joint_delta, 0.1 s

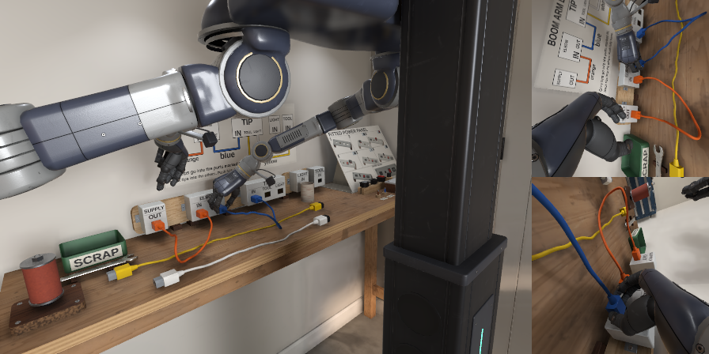R joints 25 77 -110 73 100 -20 -66, 584 8 939, 52 6 -85, -7 100 2, 23, tips 17 29 124, 25 67 126, 5 66 125, -10 43 56, -22 42 51. L joints 75 77 -87 128 52 -65 1, 441 231 1092, 34 33 -88, -70 71 0, 37, tips 15 -21 124, 24 -73 125, 6 -73 125, -10 -40 66, -21 -39 59. Torso joints 674. Base. Camera -293 467 1250, 78 -58 -21, -61 -79 -6

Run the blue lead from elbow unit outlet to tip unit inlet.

R504463556456544455383485t502541480i496477492m500479491r500500499l500500500 L496500499494500501499501t500500500m500500500r500500500l501500500 B500500500
